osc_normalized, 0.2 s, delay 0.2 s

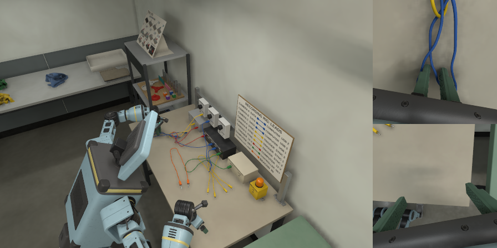R 385 -372 148, 33 9 -94, 26 -97 0, 110. L 506 504 18, 4 -5 -100, -81 -59 0, 18. Base. Camera 91 -966 1310, 32 71 -63, 90 -44 -4

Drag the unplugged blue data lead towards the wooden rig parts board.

[0.000, 0.000, 0.000, 0.000, 0.000, 0.000, -1.00, 0.017, -0.056, 0.071, 0.000, 0.000, 0.000, 0.66, 0.000, 0.000, 0.000]
